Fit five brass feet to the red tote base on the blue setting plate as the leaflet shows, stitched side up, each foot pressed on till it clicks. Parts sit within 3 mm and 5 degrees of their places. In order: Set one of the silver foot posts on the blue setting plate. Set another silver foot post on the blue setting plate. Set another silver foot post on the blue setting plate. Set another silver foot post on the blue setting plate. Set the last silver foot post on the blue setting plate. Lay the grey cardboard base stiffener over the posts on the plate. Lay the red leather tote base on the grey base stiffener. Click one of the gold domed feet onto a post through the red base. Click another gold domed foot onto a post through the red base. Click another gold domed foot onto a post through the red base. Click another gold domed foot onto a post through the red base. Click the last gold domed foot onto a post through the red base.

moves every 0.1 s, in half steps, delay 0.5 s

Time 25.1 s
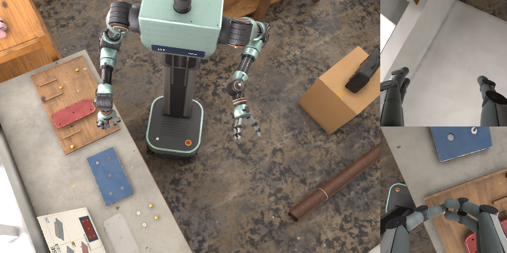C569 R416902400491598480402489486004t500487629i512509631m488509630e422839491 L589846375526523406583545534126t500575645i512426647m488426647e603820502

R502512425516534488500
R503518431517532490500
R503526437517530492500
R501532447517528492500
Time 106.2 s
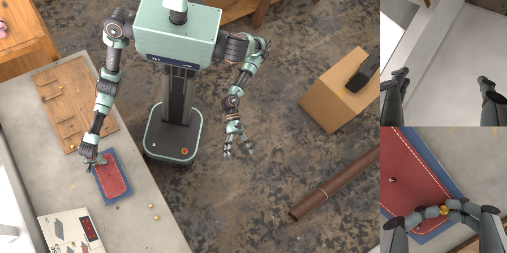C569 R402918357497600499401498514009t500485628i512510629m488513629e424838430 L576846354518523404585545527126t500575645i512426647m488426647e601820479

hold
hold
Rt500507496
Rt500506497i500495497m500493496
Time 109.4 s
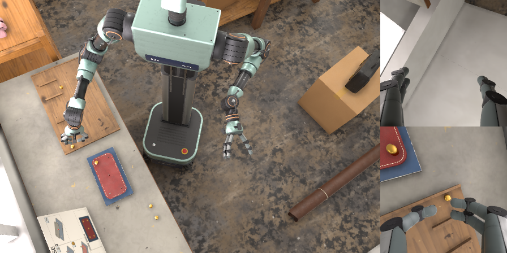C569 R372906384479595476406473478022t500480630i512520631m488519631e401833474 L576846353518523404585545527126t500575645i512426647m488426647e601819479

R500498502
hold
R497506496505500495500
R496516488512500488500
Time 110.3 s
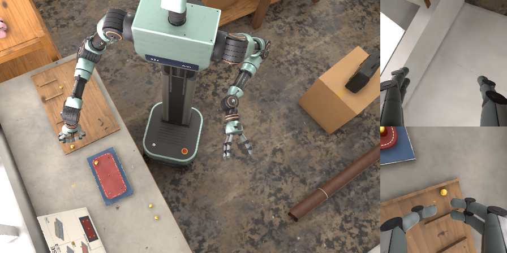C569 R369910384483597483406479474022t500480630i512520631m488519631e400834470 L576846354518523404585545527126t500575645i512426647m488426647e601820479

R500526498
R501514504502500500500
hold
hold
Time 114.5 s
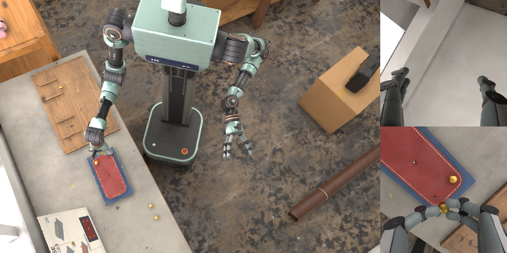C569 R414906366499600497405500531009t500485629i512511631m488511630e432844445 L576846353518523404585545527126t500575645i512426647m488426647e601820479

R500502502
R498516500500502502500
R496530499
R496532499500500502500
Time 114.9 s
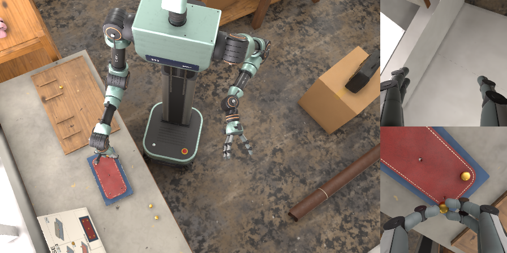C569 R417909366500600500406500534009t500485629i512511631m488511630e434844443 L576846353518523404585545527126t500575645i512426647m488426647e601820479

R496526501500500502500
R498520502
R500516502
R500508502
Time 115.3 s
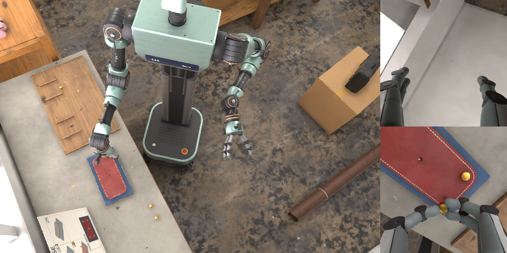C569 R417912365499600500406499535009t500485629i512511631m488511630e434843442 L576846353518523404585545527126t500575645i512426647m488426647e601820479

hold
Rt500506497
Rt500506498
R498502502
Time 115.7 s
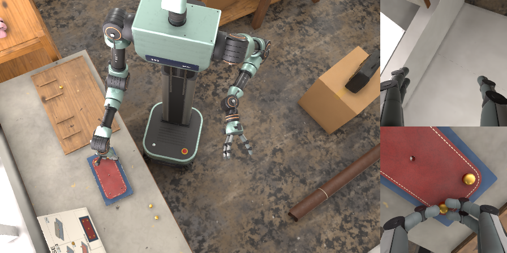C569 R416917365498600501406498535009t500485629i512511631m488511630e434843441 L576846353518523404585545527126t500575645i512426647m488426647e601819479

R500506502t500507497m500494496
R500512502i500492496m500493496
R500516502t500508496m500492496
R498520502i500492496
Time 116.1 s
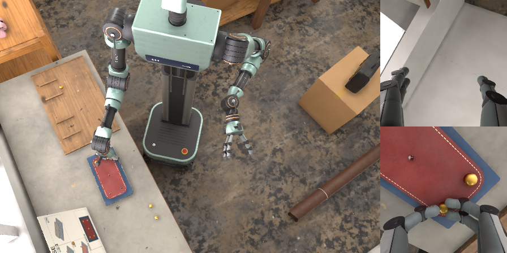C569 R416917365498600500406498535009t500485629i512511631m488511630e434843441 L576846353518523404585545527126t500575645i512426647m488426647e601819479

R498524502
R500524502t500509496m500493498
R500522502
R500520502
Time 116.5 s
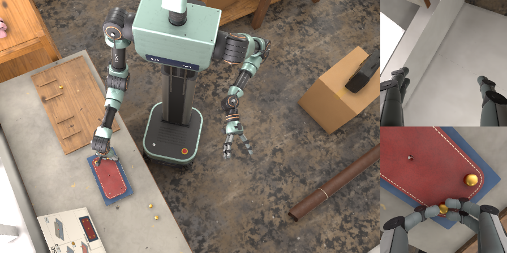C569 R416918365498600500406498535009t500484629i512510631m488511629e434843441 L576846354518523404585545527126t500575645i512426647m488426647e601819479

R500512502
R500502502
R500496502
R500490502
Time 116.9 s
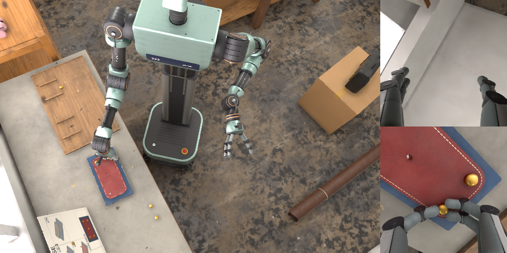C569 R416918365497600499406498535009t500484628i512510630m488511628e434843440 L576846354518523404585545527126t500575645i512426647m488426647e601819479

R500490502
Rt500507496m500493496
Rt500506497i500493495m500494497
hold
hold
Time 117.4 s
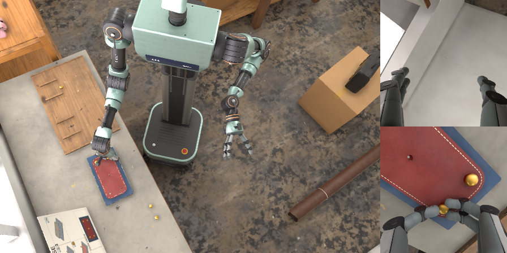C569 R416918365498600500406498535009t500485629i512511631m488511630e434843441 L576846353518523404585545527126t500575645i512426647m488426647e601820479

R498500500t500504498i500495497m500496498
R498502502t500501499i500499499m500499499
R500502502t500499500i500501500m500501500
Rt500498500i500503500m500503500
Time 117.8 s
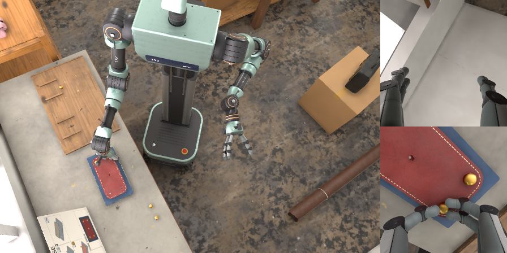C569 R417917365498600501406498535009t500485629i512511632m488511630e434843441 L576846353518523404585545527126t500575645i512426647m488426647e601819479

Rt500496500i500504500m500504500
Rt500495500i500506500m500506500
Ri500507499m500506500
Rt500499500i500505499
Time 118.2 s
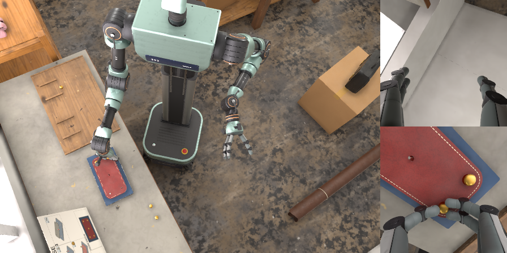C569 R416917365498600500406498535010t500484629i512511632m488511631e434843441 L576846353518523404585545527126t500575645i512426647m488426647e601819479

hold
R500496502
R498484502
R499468504500498500500
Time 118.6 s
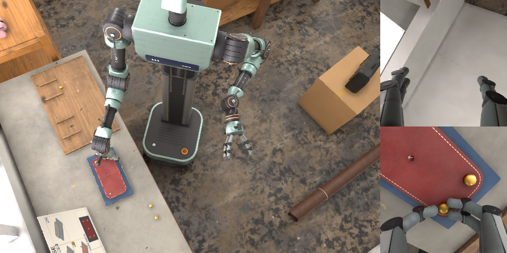C569 R416917365498600500406498535019t500480629i512516632m488516631e434843441 L576846353518523404585545527126t500575645i512426647m488426647e601819479

R493450511494492503500
R489442520486484504500
R477448538479480507500
R465460553475478510500
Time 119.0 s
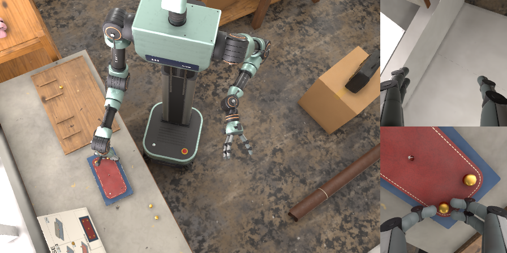C569 R416917365498600500406498535022t500480629i512519631m488519631e434843441 L576846353518523404585545527126t500575645i512426647m488426647e601820479

R455474569476474513500
R448484578480472515500
R447492582490470516500
R446496578498472516500
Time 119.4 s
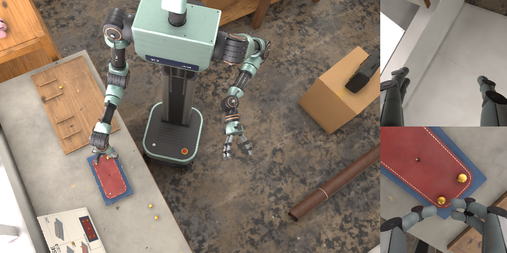C569 R415907367496600494404498528022t500480629i512519631m488519631e432845451 L576846353518523404585545527126t500575645i512426647m488426647e601819479

R456498563502478514500
R470500543503484508500
R485500522503492504500
hold
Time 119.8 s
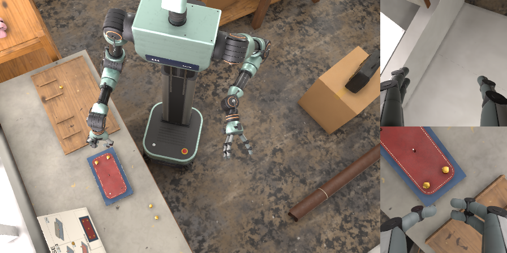C569 R405902381489597477401492511022t500480629i512519631m488519631e421842475 L576846353518523404585545527126t500575645i512426647m488426647e601819479

hold
R500498500
B500500499
B498496491
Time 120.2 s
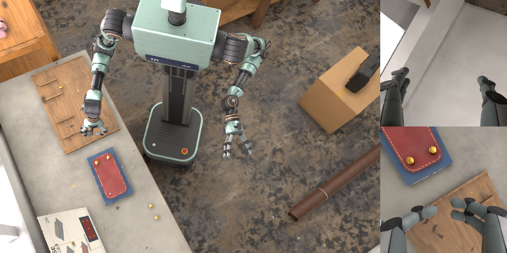C569 R397902393485596477402483495022t500480629i512519631m488519631e412836485 L576846353518523404585545527126t500575645i512426647m488426647e601819479

B493490475
B488483457
B484478442
B482475435
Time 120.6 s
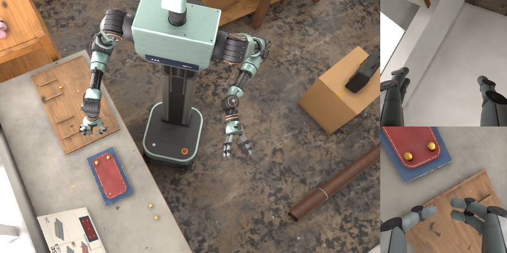C569 R397902393485596477402483495022t500480629i512519631m488519631e412836485 L576846353518523404585545527126t500575645i512426647m488426647e601820479

B481474432
B482476436
R504498499 B485481447
B489486461
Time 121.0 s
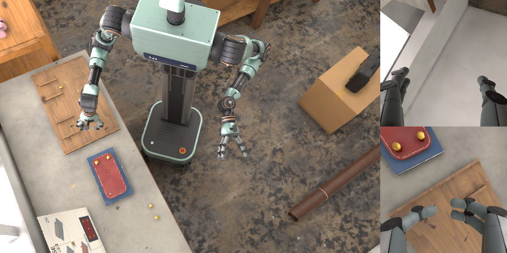C569 R388902406482596479402483504022t500480629i512519631m488519631e410836500 L563847351510523403587545520126t500575645i512426647m488426647e597819474

B494492478
hold
hold
hold
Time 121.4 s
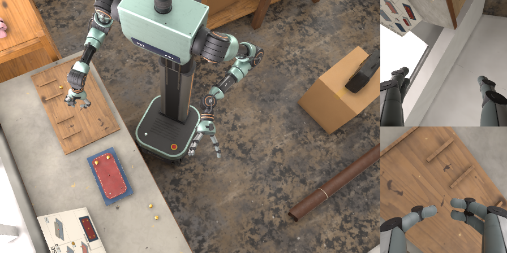C569 R369902439479596481404484522022t500480629i512519631m488519631e410836526 L531846353492523403589545503126t500575645i512426647m488426647e589820466

hold
hold
hold
hold
